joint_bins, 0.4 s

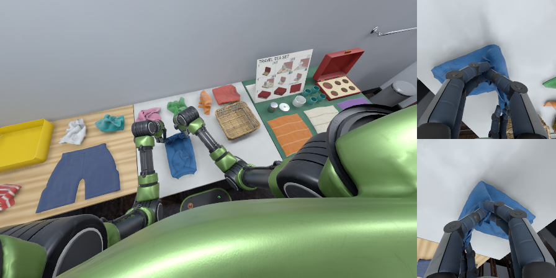R joints -26 10 98 9 -71 170, 524 15 897, -4 1 -100, -80 -60 3, 0, tips 0 -6 145, 12 3 146, -12 6 147. L joints -8 2 108 12 -74 164, 519 136 897, -4 -2 -100, 91 -42 -3, 0, tips 0 3 144, 12 -3 145, -12 -3 147. Torso joints 673. Base. Camera 93 -16 1658, 42 -12 -90, -27 -96 0

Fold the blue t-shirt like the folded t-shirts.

120 108 152 127 125 129 0 128 128 128 128 128 128 128 128 128 125 106 150 129 127 127 0 128 128 128 128 128 128 128 128 128 128 128 128 128
